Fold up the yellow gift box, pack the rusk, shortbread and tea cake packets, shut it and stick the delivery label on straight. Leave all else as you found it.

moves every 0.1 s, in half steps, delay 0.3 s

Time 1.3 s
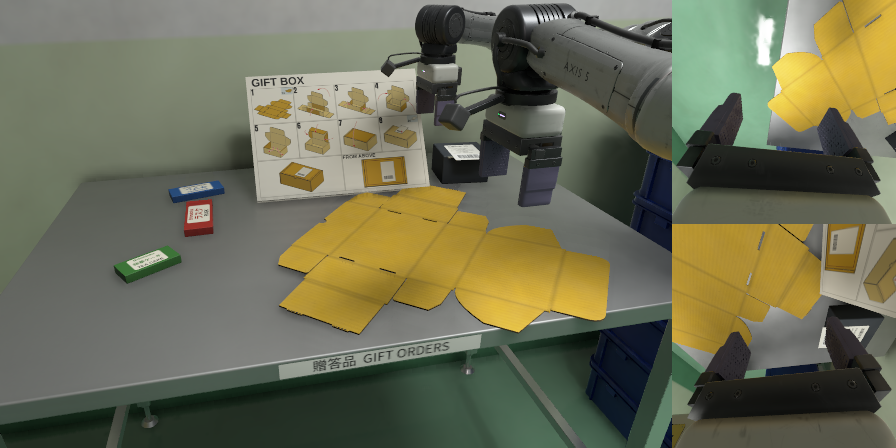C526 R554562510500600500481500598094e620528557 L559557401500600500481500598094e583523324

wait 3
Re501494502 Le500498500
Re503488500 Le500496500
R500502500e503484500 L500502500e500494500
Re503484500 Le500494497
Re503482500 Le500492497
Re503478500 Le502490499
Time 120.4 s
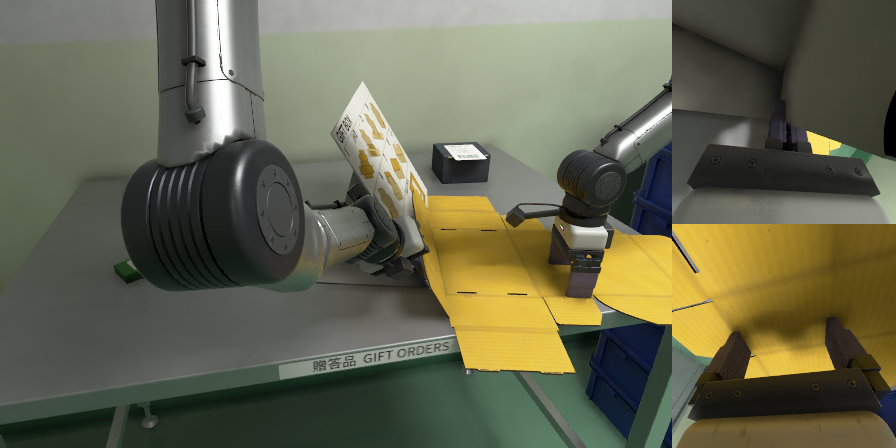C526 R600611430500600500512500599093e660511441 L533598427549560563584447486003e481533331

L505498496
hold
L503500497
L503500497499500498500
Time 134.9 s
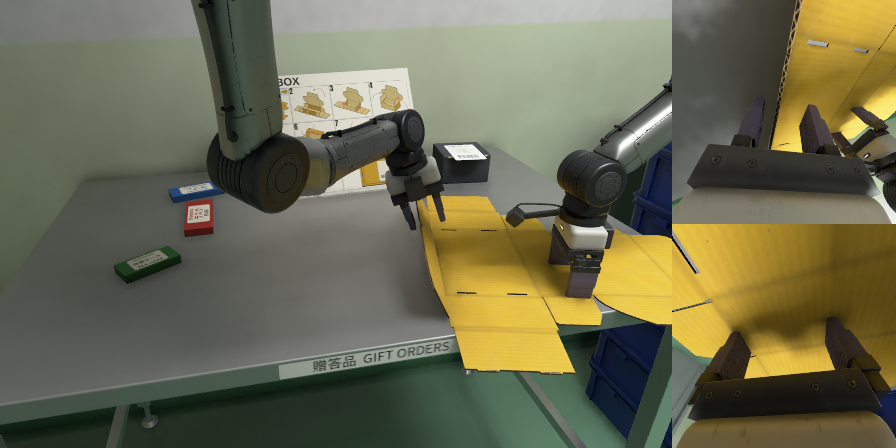C526 R600611430500600500513500599093e660511441 L545599462534594497594466492042e478547401

hold
hold
R500516497
R502492506
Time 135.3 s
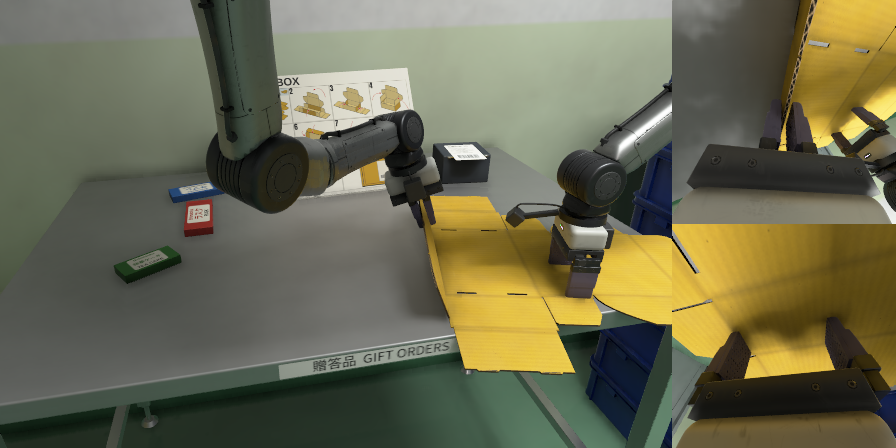C526 R600611430500600500513500599093e660511441 L545599462534594497594466492006e477547401

R504464517 L498500494500498500500
R499440535500498500500 L486498472500482500500
R491434550500494500500 L477498449500462500500
R479438558500492500500 L471502433498452501500
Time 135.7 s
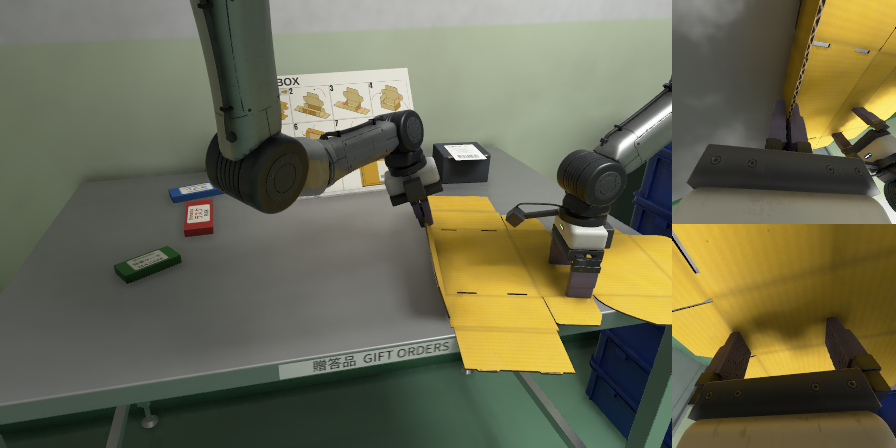C526 R600611430500600500513500599094e660510441 L545599462534594497594466492002e477548401

R473444560500492500500 L474502433498452501500
R468450567500492500500e490478540 L479502439500454500500
R460456567500490500500 L482502439500454500500
R450462565500490500500 L484502439500454500500
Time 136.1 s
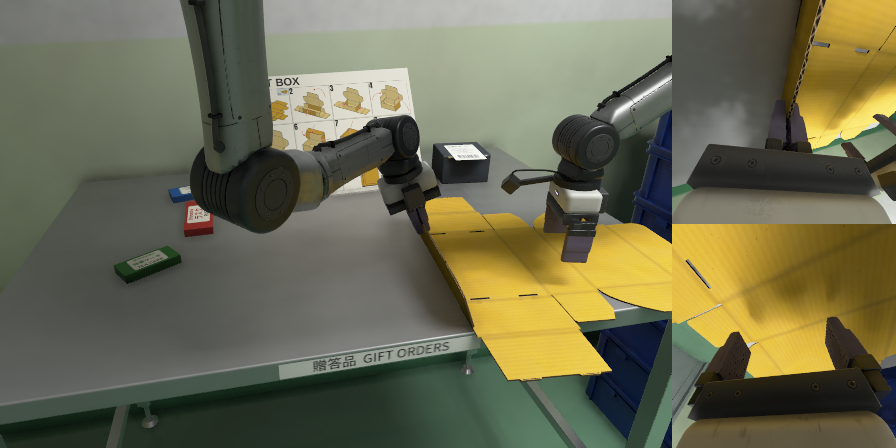C526 R598598439500600500510500600094e663503446 L541599453534594505593466514002e475549386

R445468561500490500500 L489502441500452500500e518484411
R441478560500490500500 L493502443500452500500
R438486559500490500500 L494500444498452501500
R434496558500492500500 L501500443500454500500
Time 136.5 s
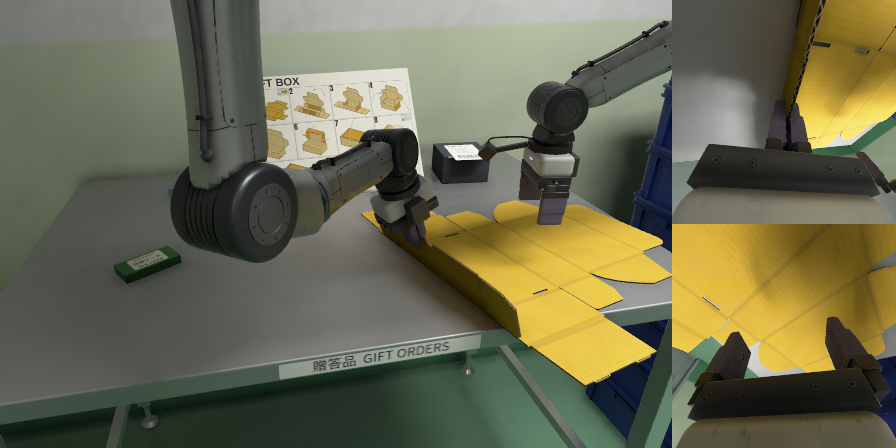C526 R591588453500600500503500600094e660499454 L536599440530594516583466545002e477547366

R431504555500492500500 L505502442500454500500
R427510550500492500500 L508502442500454500500
R424514547501492502500 L511500443500452500500
R425518544501492502500e426520537 L514500443500454500500e561446436
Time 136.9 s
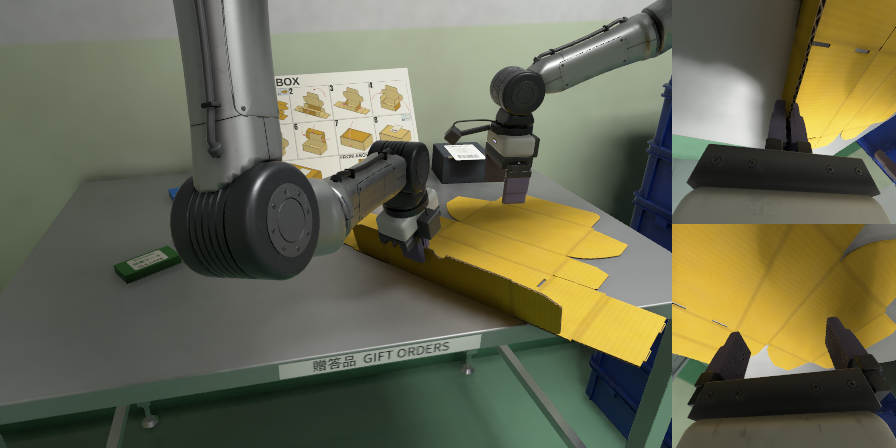C526 R578585466500600500496500600094e651502463 L535599429522594526562466571002e484541347

R423520540500492500500 L514500440500454500500e562442443
R421522537500492500500 L514500440500454500500e565440449
R421528531500494500500 L513502439497452500500e551446458
R424534529501494502500 L506502439497452500500e532454464
